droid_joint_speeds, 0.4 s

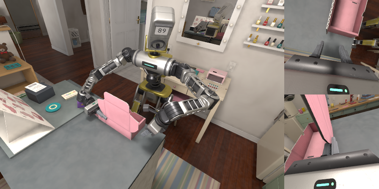R joints 51 35 -52 79 -53 56 -74, 524 -44 60, 8 97 -24, 100 -9 0, 3. L joints 88 46 -73 73 -70 92 -63, 525 221 125, -2 -47 -88, -100 5 0, 50. Torso joints 373. Base. Camera 941 389 670, -71 -37 -60, -50 86 7

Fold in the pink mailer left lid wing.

[0.00, 0.00, 0.00, 0.01, 0.00, 0.00, 0.00, 1.00, -0.29, -0.39, 0.33, -0.99, 0.51, -0.19, -0.51, 0.55, 0.000, 0.000, 0.000, 0.000]
